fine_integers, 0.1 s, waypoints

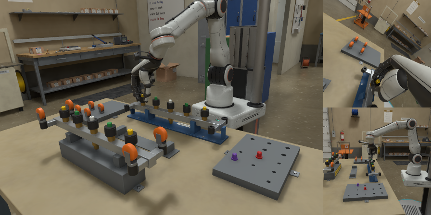R 559 -34 104, 0 0 -100, 1 -100 0, 21, tips 21 47 176, 35 88 178, 9 90 178, -14 61 80, -31 59 73. Base. Camera 1085 815 402, -56 -76 -33, -79 61 -5
55927,-3379,10363,31367,150,-30,2125,2093,4652,17594,3465,8849,17801,900,8965,17796,-1440,6139,7957,-3109,5900,7254,0,0,0

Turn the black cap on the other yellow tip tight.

56045,-3373,10364,30459,-7574,-122,479,2394,7196,16744,3111,7456,17301,787,7541,17164,-1495,6129,7960,-2970,5786,7420,-11,-22,-1
